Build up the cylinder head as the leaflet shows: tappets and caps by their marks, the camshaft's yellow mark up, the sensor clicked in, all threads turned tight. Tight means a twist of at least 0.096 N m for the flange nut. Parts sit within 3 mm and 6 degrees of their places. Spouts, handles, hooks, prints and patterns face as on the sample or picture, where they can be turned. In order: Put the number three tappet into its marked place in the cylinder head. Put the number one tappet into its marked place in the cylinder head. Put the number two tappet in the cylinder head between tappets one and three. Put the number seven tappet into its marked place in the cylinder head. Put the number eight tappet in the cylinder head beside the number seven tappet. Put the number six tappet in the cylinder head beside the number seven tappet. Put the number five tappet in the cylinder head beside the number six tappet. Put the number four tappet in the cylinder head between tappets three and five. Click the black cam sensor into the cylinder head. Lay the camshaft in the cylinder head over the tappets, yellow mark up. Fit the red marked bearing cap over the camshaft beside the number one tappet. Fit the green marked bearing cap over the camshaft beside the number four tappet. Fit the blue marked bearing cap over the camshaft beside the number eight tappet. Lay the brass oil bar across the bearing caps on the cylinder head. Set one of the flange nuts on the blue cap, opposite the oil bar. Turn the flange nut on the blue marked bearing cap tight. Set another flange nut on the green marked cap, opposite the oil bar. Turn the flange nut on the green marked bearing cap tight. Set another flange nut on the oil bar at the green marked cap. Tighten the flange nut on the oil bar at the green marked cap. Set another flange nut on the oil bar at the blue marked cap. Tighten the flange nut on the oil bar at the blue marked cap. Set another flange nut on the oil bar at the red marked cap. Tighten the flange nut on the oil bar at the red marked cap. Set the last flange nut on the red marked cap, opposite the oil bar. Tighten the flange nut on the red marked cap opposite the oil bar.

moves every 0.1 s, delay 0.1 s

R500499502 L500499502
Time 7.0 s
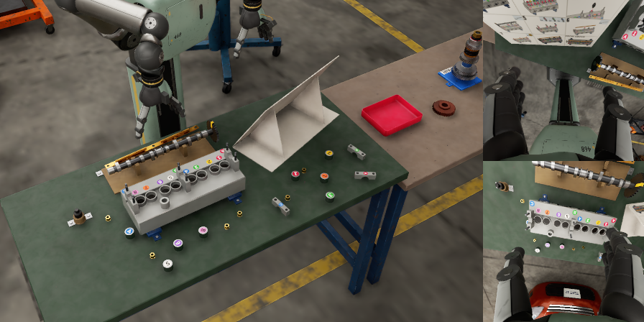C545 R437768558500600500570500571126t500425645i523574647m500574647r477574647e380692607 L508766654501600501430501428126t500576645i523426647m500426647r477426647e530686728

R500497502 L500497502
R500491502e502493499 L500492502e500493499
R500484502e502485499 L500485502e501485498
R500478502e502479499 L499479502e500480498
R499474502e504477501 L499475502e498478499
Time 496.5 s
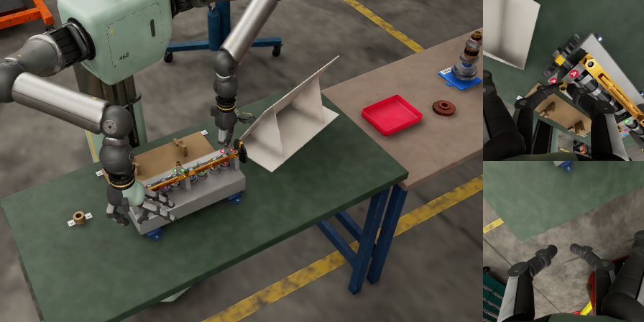C545 R427776471500600500599500516020t500481645i523603629m500518647r477603629e361689506 L487815586500600499463500407010t500514645i523397628m500486646r477396628e522697633

Lt500498499m500503499
L498500500501498500500t500499500m500500501
L498500501501495500500t500501500m500499500
L498500501500489500500
L499500500500470500500t500501500m500499500
L499500500500451500500t500501500m500498500
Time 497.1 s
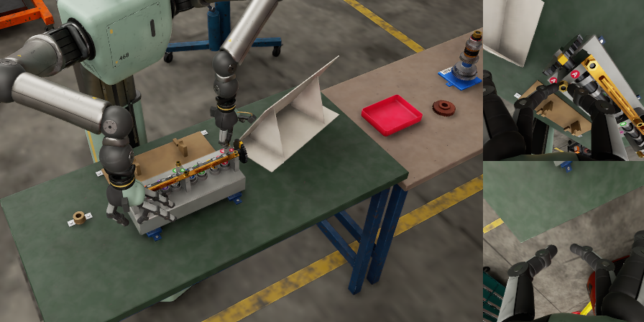C545 R427776471500600500599500516020t500481645i523603629m500518647r477603629e361689506 L487815586500600500471500404012t500515646i523397628m500485646r477396628e523698633

L499500501500443499500t500503500m500497500e504512502
L498500501500441500500
L498499500500442500500t500502499m500499500e504510503
L498499500501442500500t500502499
L498499499501442500500m500501500r500501501
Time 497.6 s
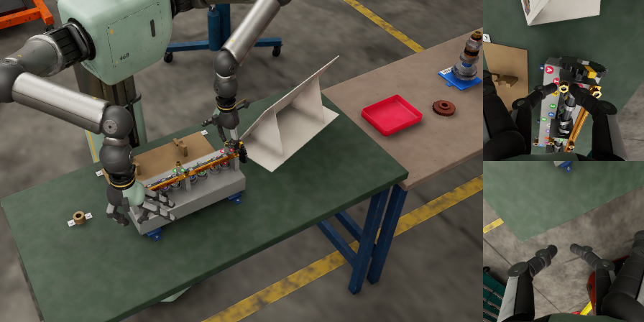C545 R428776471500600500599500516020t500481645i523603629m500518647r477603629e361689506 L487815586500600500567500426018t500518645i523397628m500482646r477396628e525703635

L498500500500441500500i500501501e503510502
L499500500500441500500m500500501
L498500500500442500500
L498500500500442500500e504510504
L498499500500441500500
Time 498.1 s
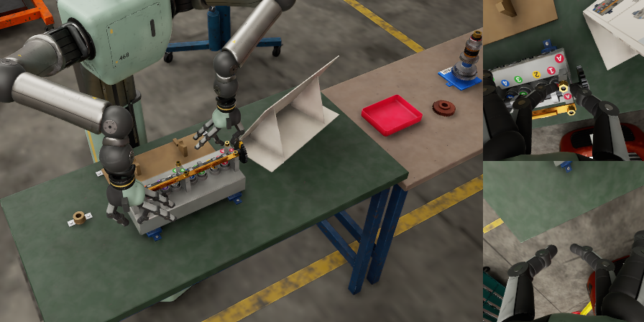C545 R427776471500600500599500516020t500481645i523603629m500518647r477603629e361689506 L487815586500600500596500527020t500520645i523397629m500482647r477397629e527709636

L498499500500442500500
L498500500500446500500e502508502
L499500501501466500500
L498500500500488500500
hold
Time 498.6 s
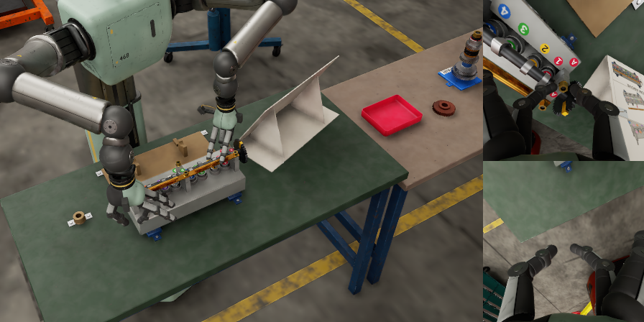C545 R427776471500600500599500516020t500481645i523603629m500518647r477603629e361690506 L487815586501600500534500594020t500520645i523397629m500482647r477397629e528712637

hold
Lt500497501i500499499m500502500r500499499
Lt500494499m500506498
Lt500494499
Lt500493498m500506498
Lt500494499m500506498
hold
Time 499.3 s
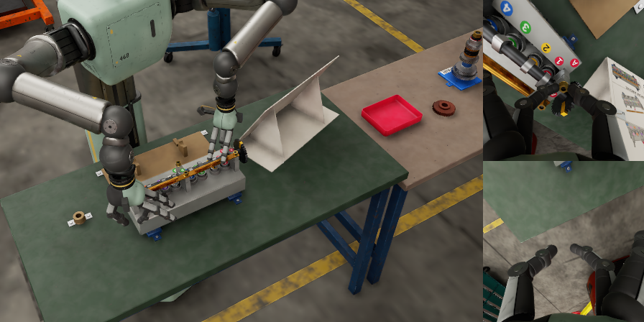C545 R428776471500600500599500516020t500481645i523603629m500518647r477603629e361689506 L487815586500600500532500595010t500514645i523397628m500487646r477396628e528713637

hold
L498499500
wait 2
L498499500500523500500
L498499500500546500500
L498499500500554500500e498492498
L498499500500554499500
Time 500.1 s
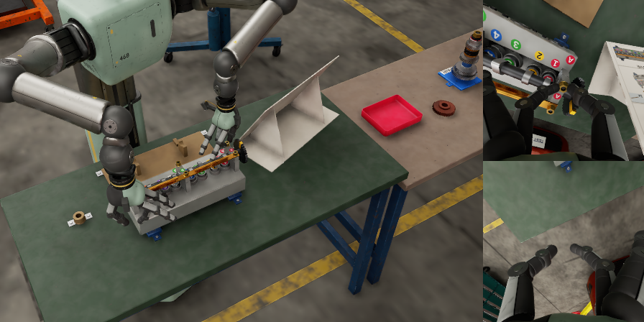C545 R428776471500600500599500516020t500481645i523603629m500518647r477603629e361689506 L487815586500600500570500572010t500515645i523397628m500487646r477396628e528712637

L498499500500555499500
L498499500500555500500e498492498
L498499500500555500500
L498499500500555500500
L498499500500554500500e497492498
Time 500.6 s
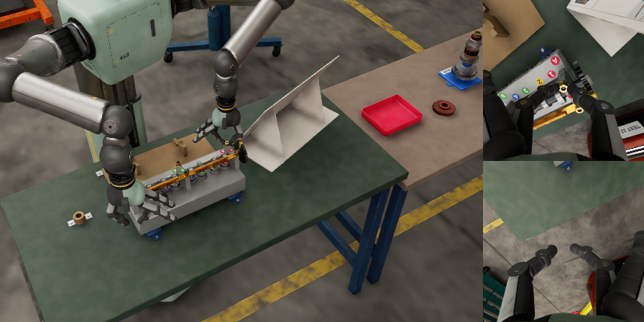C545 R428776471500600500599500516020t500481645i523603629m500518647r477603629e361689506 L487815586500600500597500477010t500515645i523397628m500487646r477396628e526707635

L498498500499552500500
L498498500499532500500
L498499500500511499500
hold
hold
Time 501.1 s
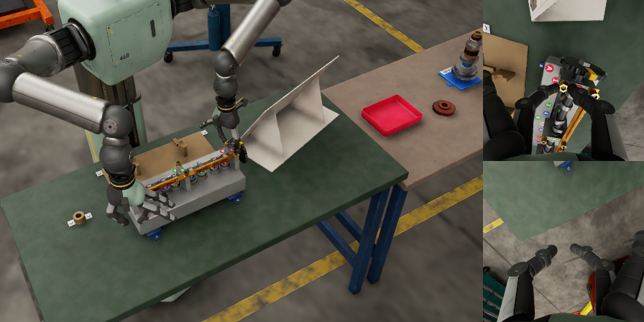C545 R427776471500600500599500516020t500481645i523603629m500518647r477603629e361689506 L487815586501600500567500426010t500515645i523397628m500487646r477396628e525703635

L498499500500499500500t500496499m500504499
L498499500500497500500t500499500m500501500
L498499500500494500500t500501500m500499500
L498500500500490500500
L498500500500476500500t500501500
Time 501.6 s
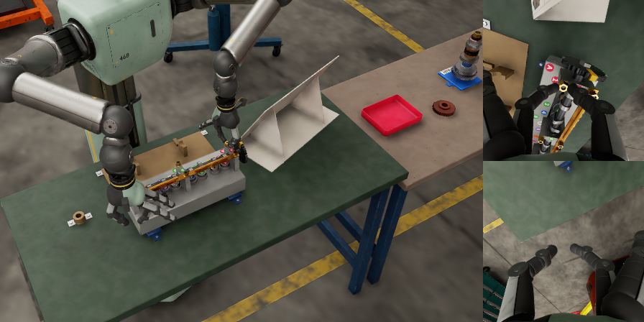C545 R428776471500600500599500516020t500481645i523603629m500518647r477603629e361689506 L487815586500600500572500430012t500516646i523397628m500486646r477396628e525704635

L498500501500462500500t500501500m500499500e503505503
L499500501500456500500t500503500m500497500
L499500500500455500500
L498500500501454500500t500503499
L498499500501457500500e502508500
